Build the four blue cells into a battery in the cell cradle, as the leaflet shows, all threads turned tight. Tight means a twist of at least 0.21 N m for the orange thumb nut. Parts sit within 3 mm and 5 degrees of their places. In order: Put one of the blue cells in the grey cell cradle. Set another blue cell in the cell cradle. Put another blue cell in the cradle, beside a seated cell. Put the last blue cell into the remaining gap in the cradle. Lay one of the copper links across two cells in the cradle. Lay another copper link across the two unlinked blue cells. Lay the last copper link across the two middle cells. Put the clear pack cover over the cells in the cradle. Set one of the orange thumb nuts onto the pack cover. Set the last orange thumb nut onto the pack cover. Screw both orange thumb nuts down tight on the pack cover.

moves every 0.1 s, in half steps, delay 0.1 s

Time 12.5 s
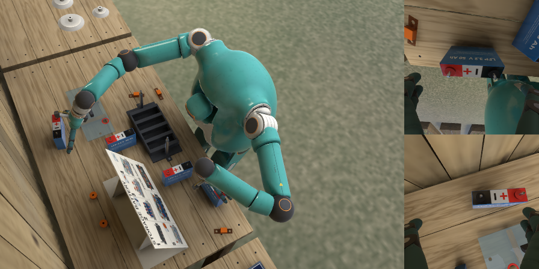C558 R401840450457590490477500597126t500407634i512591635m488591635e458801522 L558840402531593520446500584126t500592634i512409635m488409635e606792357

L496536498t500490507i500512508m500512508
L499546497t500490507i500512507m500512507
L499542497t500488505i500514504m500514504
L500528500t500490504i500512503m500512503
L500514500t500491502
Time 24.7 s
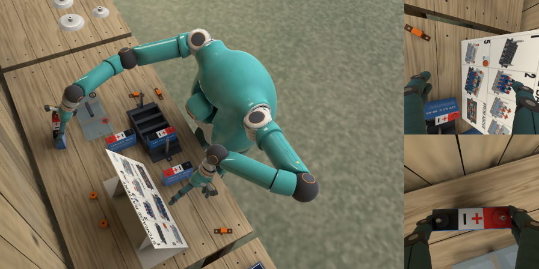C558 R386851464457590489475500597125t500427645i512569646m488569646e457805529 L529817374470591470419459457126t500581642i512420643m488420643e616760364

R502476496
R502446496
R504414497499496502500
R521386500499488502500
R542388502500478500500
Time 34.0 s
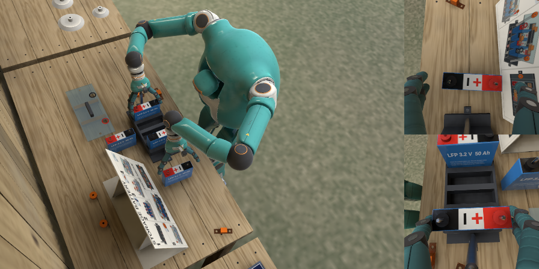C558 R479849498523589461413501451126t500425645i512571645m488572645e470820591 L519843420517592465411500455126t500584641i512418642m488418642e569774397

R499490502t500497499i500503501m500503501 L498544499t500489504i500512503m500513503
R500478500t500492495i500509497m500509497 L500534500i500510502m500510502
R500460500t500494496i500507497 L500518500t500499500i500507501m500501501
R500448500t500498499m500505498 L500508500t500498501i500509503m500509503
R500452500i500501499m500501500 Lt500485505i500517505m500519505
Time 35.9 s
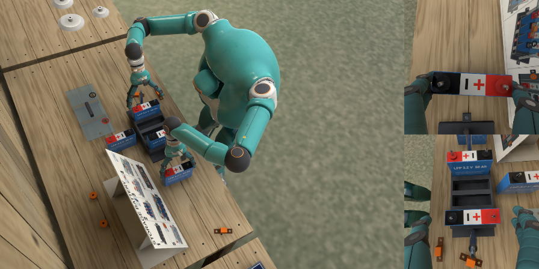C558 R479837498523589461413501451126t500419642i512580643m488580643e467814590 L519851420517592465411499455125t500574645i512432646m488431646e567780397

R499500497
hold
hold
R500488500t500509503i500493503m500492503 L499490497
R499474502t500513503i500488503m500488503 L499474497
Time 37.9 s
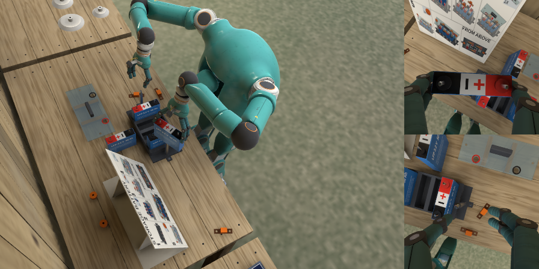C558 R469827520484597483429501571062t500458646i512538647m488538647e465792600 L507808443475592469422500563125t500574645i512432646m488432646e569750403

R488502534497560510500t500501500i500499500m500499500e505478516 L474496556500580500500
R487508532496558511500t500512498i500494499m500494499e506470519 L475494555500580500500
R487518532494554511500t500501500i500505500m500505500 L475494555500580500500
R491540525495540509500t500499500 L472494555500580500500
R495564518497526505500t500496501i500505501 L472496555500580500500
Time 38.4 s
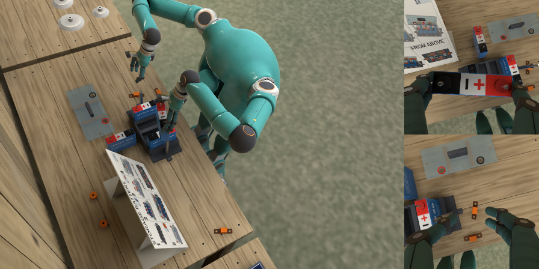C558 R465830529468594492474499597051t500465645i512534646m488534646e467787604 L500809459462592494485501599125t500574645i512432646m488432646e567754403

R498574508499514502500 L470494554500580500500
R498574504499508502500 L470494554500580500500
R500574500 L470494554502580501500
R502570501 L471496553502578501500
R502554501 L473506549499572502500
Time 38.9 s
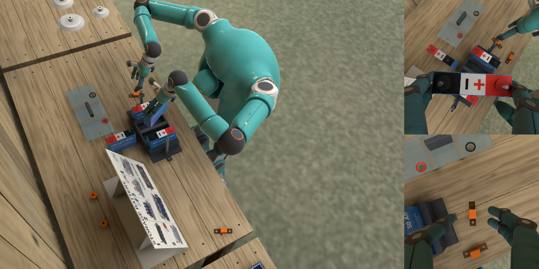C558 R465849530465594495484500599058t500462646i512537647m488537646e468797606 L492809474468592522556500583125t500574645i512432646m488432646e559762404

R500536500 L479522543499562502500
R500516500 L485542531500544500500
L490560518500528500500
L495570509500516500500e487538502
L497572505500510500500e492536498
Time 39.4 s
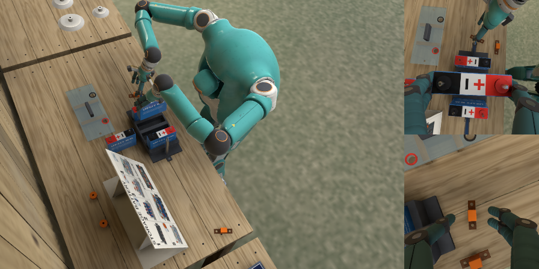C558 R465856530465594495484500599058t500462646i512537647m488537646e469802607 L487820483480592533586500551125t500574645i512432646m488432646e549772409

L501570503e496536498
L502566501e499536497
L500546500e501524498
L503532499e501518498
L501510498e503506499
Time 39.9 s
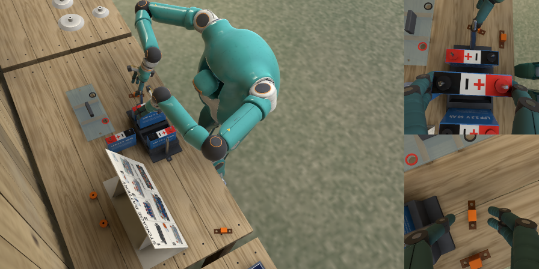C558 R465856530465594495484500599058t500462646i512537647m488537646e469802607 L487838484481592534587500549125t500574645i512432646m488432646e548782408

Le503500499
hold
hold
hold
Lt500468507i500527503m500530503
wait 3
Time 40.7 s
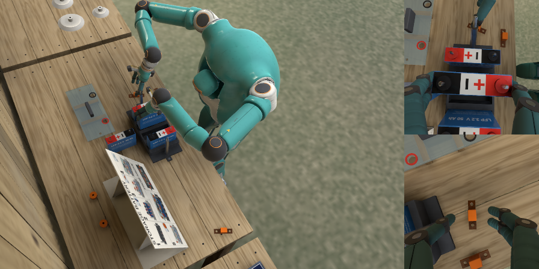C558 R465856530465594495484500599058t500462646i512537647m488537646e469802607 L487839484481592534587500549125t500574645i512432646m488432646e548783408

hold
R502500501
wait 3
L499496502502500501500
L498500504504500500500
L496504503505500498500
L497504501
L500504500
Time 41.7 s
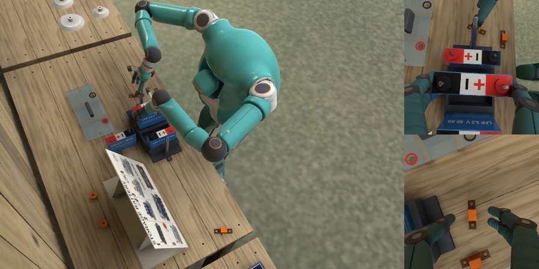C558 R465856530465594495484500599058t500462646i512537647m488537646e469802607 L486840484481591536587498549125t500574645i512432646m488432646e548784408

L502506501
L502506501
L502506501
L503506499
L503506499
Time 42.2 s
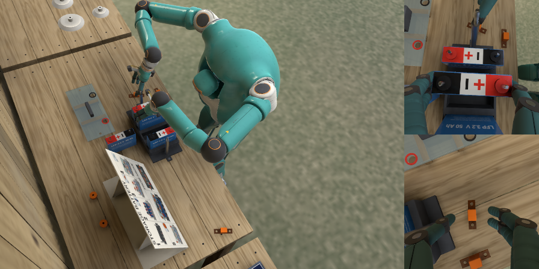C558 R465856530465594495484500599058t500462646i512537647m488537646e469802607 L486843484482591536587498549125t500574645i512432646m488432646e548786409

L500504500
L500504500
L500506500
L501506498
L503506499
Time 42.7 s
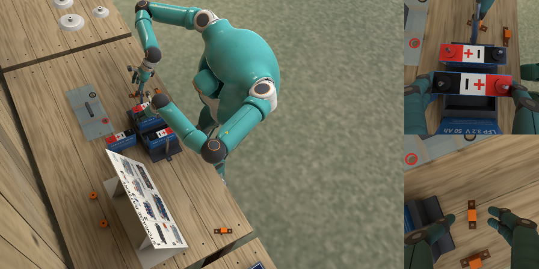C558 R465856530465594495484500599058t500462646i512537647m488537646e469802607 L486846484482591536587498549125t500574645i512432646m488432646e548788409

L503506499
L502506501
L500506500
L501502498
hold
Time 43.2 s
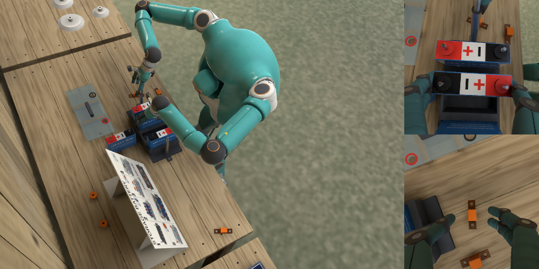C558 R465856530465594495484500599058t500462646i512537647m488537646e469802607 L486849484482591537587498549125t500575645i512432646m488432646e548790409

hold
Lt500471507i500524503m500528504
L500502500t500487504i500511502m500512503
L500500500t500501500i500499500m500499500
L503498499t500502500i500498500m500498500
L501488498t500503499i500498500m500498500
L497476496t500503499i500497501m500498501
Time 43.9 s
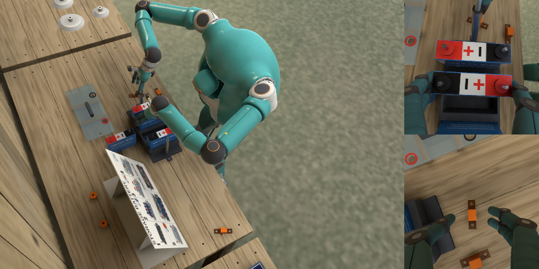C558 R465856530465594495484500599058t500462646i512537647m488537646e469802607 L486849484482591537587498549126t500577644i512429645m488429645e548790409

L481462481501500503500t500508495i500490497m500490497
L458460459501498503500t500515490i500483492m500483492
L436464438501498503500t500515489i500483490m500483490
L421472423t500508494i500488492
L415480417501500503500
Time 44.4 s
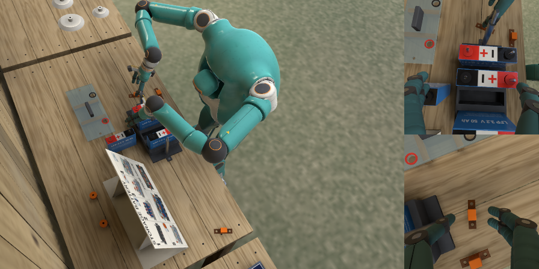C558 R465856530465594495484500599058t500462646i512537647m488537646e469802607 L478841476480591537587499550126t500590636i512414640m488414640e548786408

L416486420501498503500
L428494431500498504500
L442500443
L464508462
L481512481
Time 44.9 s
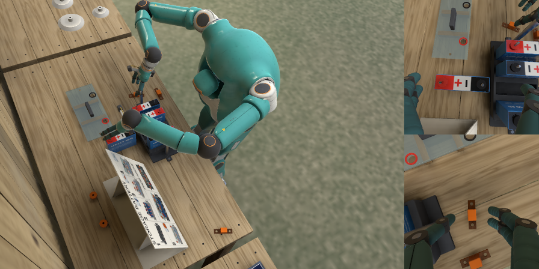C558 R465856530465594495484500599058t500462646i512537647m488537646e469802607 L458838457478590538587500550126t500593634i512408635m488409635e542787414

L492510493
hold
L500500500
hold
hold
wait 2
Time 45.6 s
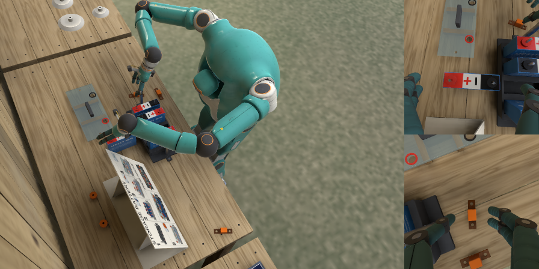C558 R465856530465594495484500599058t500462646i512537647m488537646e469802607 L455840454478590537586500550126t500593634i512408635m488408635e541788415

L499510502502500501500t500492506i500510507m500509507
L499524502t500488508i500514509m500513509
L499540502501502498500t500488508i500514509m500513509
L499548502500502500500t500489507i500513507m500515507
L499544502t500491505i500512504m500514504
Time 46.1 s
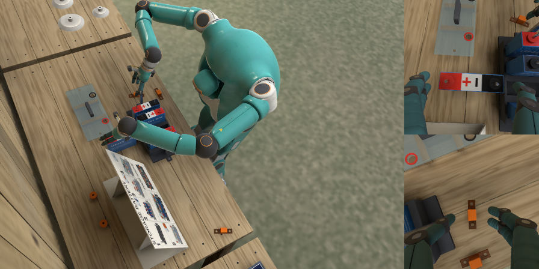C558 R465856530465594495484500599058t500462646i512537647m488537646e469802607 L455846455478590538587500550126t500582641i512421644m488420644e541791415

L500532500t500491503i500512502m500513502
L500516500t500492502i500506501m500501501
Lt500498501i500503502m500504502
Lt500490504i500513505m500515505
Lt500478506i500524506m500528506
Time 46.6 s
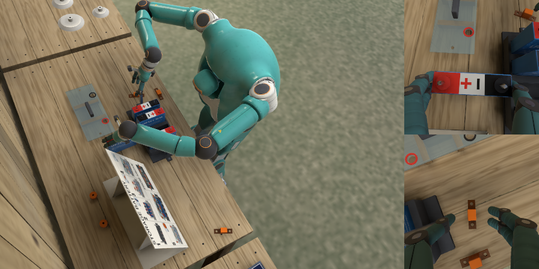C558 R465856531465594495484500599058t500462646i512537647m488537646e469802607 L455851455477590538587501550126t500575645i512428646m488427646e541794416

Lt500472506i500526505m500528505
Lt500468507i500528503m500529503
L502506501
hold
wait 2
L502492501
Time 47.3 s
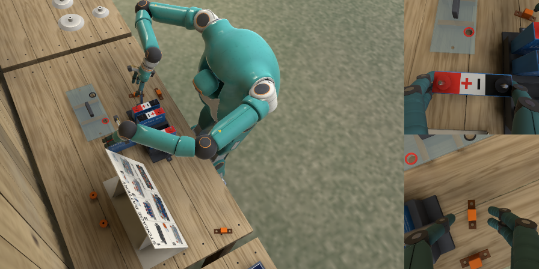C558 R465856530465594495484500599058t500462646i512537647m488537646e469802607 L455851455478590538587500550125t500574645i512431647m488431646e541794416

L502476501
L502442501e501462494
L504404502
L520376509
L546382520
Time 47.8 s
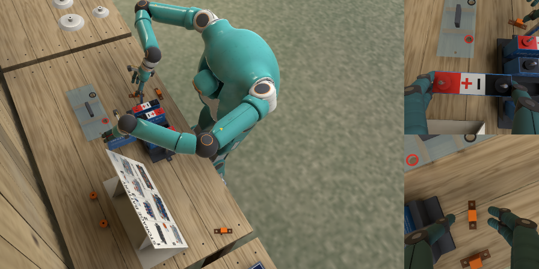C558 R465855530465594494484500599058t500462646i512537647m488537646e469802607 L456838455478590538587501550125t500574645i512431647m488431646e541788415

L577406535
L601442544
L613478548
L610500549503502499500
L593524542e546502470
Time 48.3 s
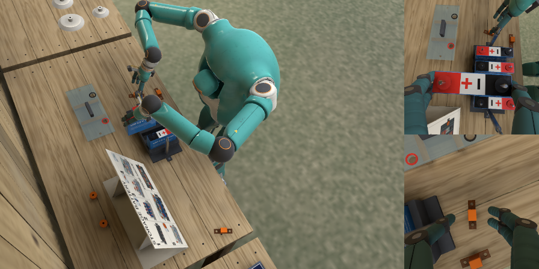C558 R465856530465594494484500599058t500462646i512537647m488537646e469802607 L479822465477590538587501550125t500574645i512432647m488431646e553777405

L571540532e532510479
L544554519e518522487
L526560512e508530493
L511550504e504524497
L504534502e500518500
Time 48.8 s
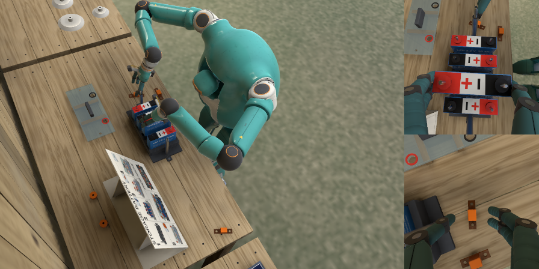C558 R465856530465594495484500599058t500462646i512537647m488537646e469802607 L493835472478590538587500549125t500574645i512432647m488432646e561781399

L500512500e499508502
Le499502502
L501496498
hold
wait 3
L500498500
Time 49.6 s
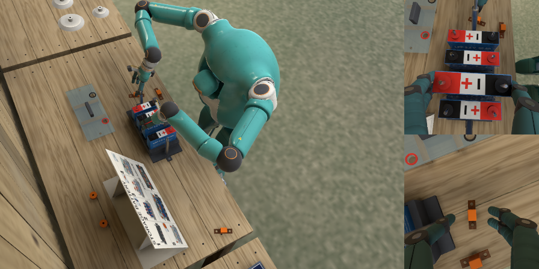C558 R465856530465594495484500599058t500462646i512537647m488537646e469802607 L493839472478590539587500549125t500574645i512432647m488432646e561784399

L500502500
L500506500
L500506500502500501500
L500506500
L500506500
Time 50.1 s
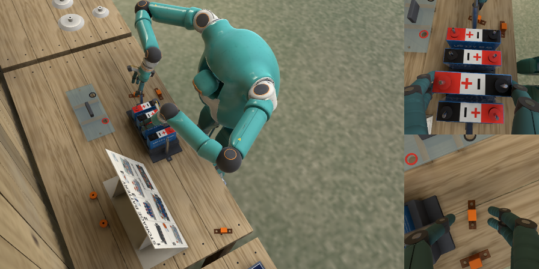C558 R465856530465594495484500599058t500462646i512537647m488537646e469802607 L493841472478589539587500549125t500574645i512432647m488432646e561786399

L500506500
L501506498
L501506498
L503506499
L502506501
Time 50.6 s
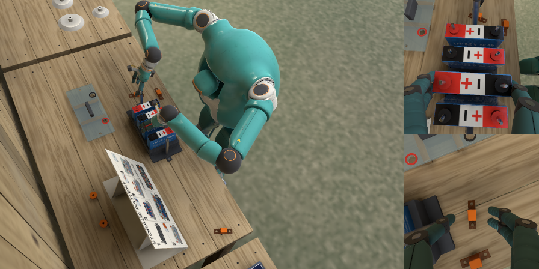C558 R465856530465594495484500599058t500462646i512537647m488537646e469802607 L493844472478589539587500549125t500574645i512432647m488432646e562788399

L500506500
L500506500
L501506498
L503506499
L503506499
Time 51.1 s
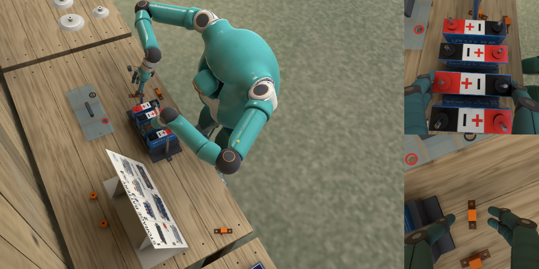C558 R465856530465594495484500599058t500462646i512537647m488537646e469802607 L493847472478589539587500549125t500574645i512432647m488432646e561789399

L502506501
L500502500
hold
hold
hold
R502510501t500507500i500493500m500494501 L500504500t500482505i500516503m500517503
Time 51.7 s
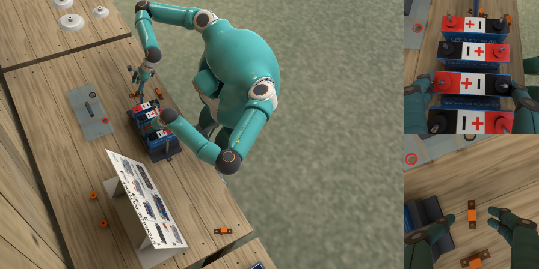C558 R465856530465594495484500599058t500462646i512537647m488537646e469802607 L493849472478589539587500549125t500574645i512432647m488431646e561790400

R502522501t500512500i500488500m500488501 L500502500t500497501i500503501m500503501
R500538500t500512500i500488500m500488500 Lt500501500i500499500m500499500
R500548500499500497500t500513500i500487500m500487500 L503498499t500502500i500498500m500498500
R500542500t500513500i500487500m500487500 L503488499t500503500i500497501m500497501
R500528500500500500500t500503499i500497499m500497499 L500476500t500505498i500494499m500493499
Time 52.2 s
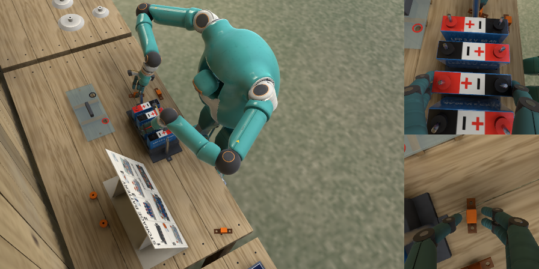C558 R465865531467594495484500599030t500476646i512523647m488523647e470806607 L493849472478589539587500549126t500577644i512428646m488428645e561790400

R500514500t500509497i500493498m500493498 L500458500t500506496i500491497m500490497
Rt500502499i500498499m500498499 L500448500t500502498i500494497m500493497e501464498
Rt500509498i500493499m500493499 L500454500m500497499
Rt500513496i500490497m500489497 L500470500
Rt500517493i500487495m500487495 L502486501m500501500
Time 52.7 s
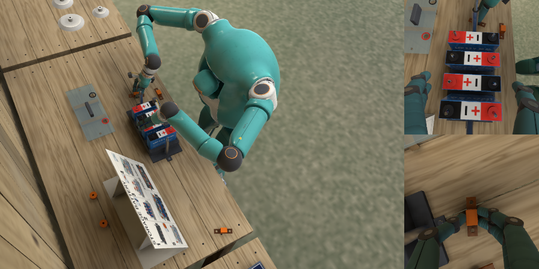C558 R465867531466594494484500599017t500483645i512517646m488517646e471808607 L493838472478589539587500549126t500581642i512420644m488419643e561784399

L500494500
Rm500487495
Ri500488496
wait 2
R500486500 L500488500t500492503i500509503m500508503
R500470500 L503474495500498500500t500488503i500513503m500511503
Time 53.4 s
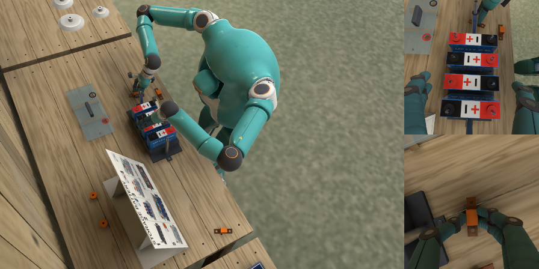C558 R465867531466594495484500599015t500484645i512517646m488517646e471808607 L493837472478589539587500549126t500581642i512420643m488420643e562783399

R501442498 L517464477498494499500t500490503m500510503
R501418498 L533462456497488496500i500511501m500511501
R501394498 L549470431498480495500i500513501m500514501
R502378496500498500500e486428492 L562484411497474494500t500498500i500512500m500513500
R501370489500488500500 L572494398497472494500t500492500i500512500m500512500
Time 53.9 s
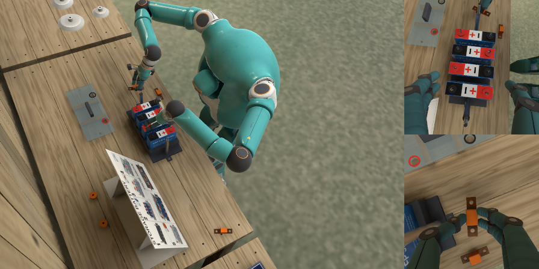C558 R465850531466594494484500599015t500484645i512517646m488517646e468799606 L499829463476590536582499557116t500570645i512437647m488436647e571777395

R503378481500474500500 L574496394497472494500t500489500i500511500m500512500
R507420467501456498500 L574502394497472494500t500489500i500512500m500512500
R506458455500444500500 L571500395496470495500t500490500i500512500m500512500e621462504
R506484451500436500500 L573500396496470495500t500491500i500512500m500512500
R506494451500434500500 L574498394496470495500t500491500i500505500m500505500
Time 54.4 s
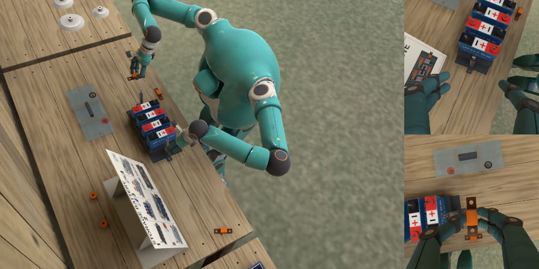C558 R466825523470594485455500589015t500484645i512517646m488517646e466786603 L519828435472592526564497577085t500557646i512455647m488455647e604770392

R507500449500434500500 L574502394497470496500t500490500i500505500m500505500
R507500449499434502500 L574500394497470496500t500490500
R507500449499434502500 L574500394499470497500t500490500i500502500
R506500451499436502500 L574500394498470499500t500499500i500503500m500503500
R506500451500436500500 L574500394497470501500t500494499i500507499m500507499
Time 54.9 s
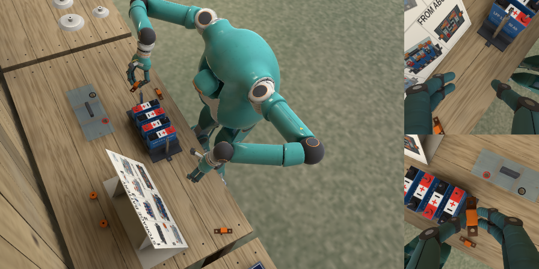C558 R469824510484594470412500548015t500484645i512517646m488517646e464788598 L538828407469594516540498592063t500543646i512463647m488462647e630760400

R505500448500434500500 L574500394497470501500t500499500i500501500m500501500
R505500448499434502500 L574500394498470499500t500491499i500504499m500504499
R507500449499434502500 L573502396497470501500t500498500i500496500m500497500e529492522
R507502449499436502500 L569512403499472502500
R507510449499438502500 L562524411499474502500
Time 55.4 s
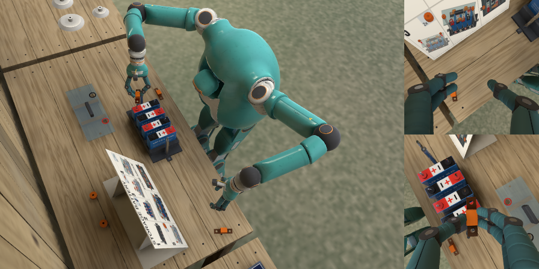C558 R471824496504594466401500489015t500484645i512517646m488517646e462792587 L558828378466594505513499599053t500536645i512467646m488467646e642754409

R504528459500450500500 L546542432499480502500
R502542471500464500500 L532556454499486502500
R500544487499482502500 L520566472499492502500
R500532496499494502500 L512570482498494499500
R500516500 L506572489
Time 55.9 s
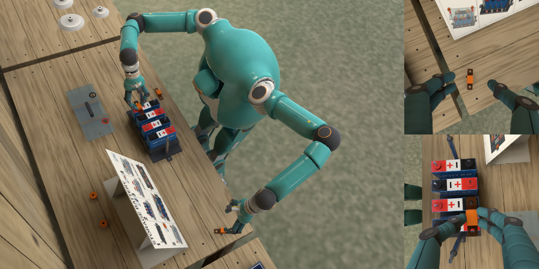C558 R472832486517594470413500451015t500484645i512517646m488517646e462797576 L570840362463593500497499600057t500538645i512463646m488464646e642756408

R500506500 L503572495
L501556498
L502536501
L499516502
hold
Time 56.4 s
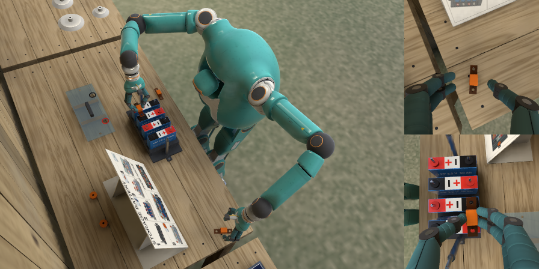C558 R472834486517594470413500451015t500484645i512517646m488517646e462798576 L571856360464593498496500600057t500538645i512463646m488464646e637760404

hold
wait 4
R500502500
R499508502
R499512502
R500512500
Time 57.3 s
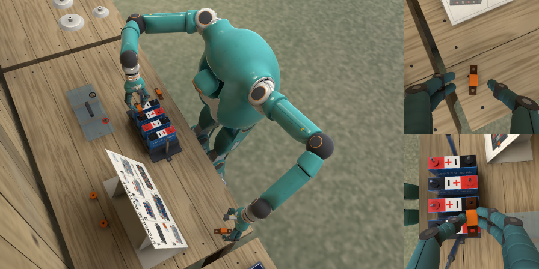C558 R472835487517594470413500451015t500484645i512517646m488517646e462798577 L571857360464593498495500600057t500538645i512463646m488464646e637760404

R500510500
R500510500
R500512500
R500512500
R500512500501500503500
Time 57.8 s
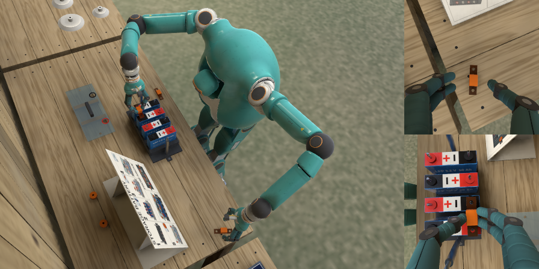C558 R472838487517594469413500451015t500484645i512517646m488517646e463800577 L571857360464593498495500600057t500538645i512463646m488464646e637760404

R500510500
R500512500500500500500
hold
R500504500
hold
